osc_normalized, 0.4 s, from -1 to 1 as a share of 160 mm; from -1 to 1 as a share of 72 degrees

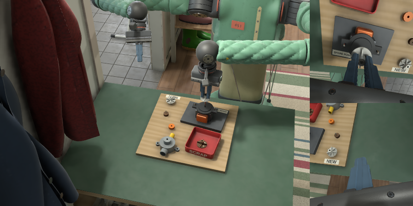R 574 -437 1002, 64 18 -74, 28 -96 0, 0. L 711 -123 975, 0 0 -100, -14 -99 0, 13. Base. Camera 1878 28 2052, -69 -22 -69, -26 97 -5

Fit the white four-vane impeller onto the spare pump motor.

[0.000, 0.000, 0.000, 0.000, 0.000, 0.000, 1.00, 0.004, -0.003, -0.056, 0.000, 0.000, 0.000, 0.86, 0.000, 0.000, 0.000]
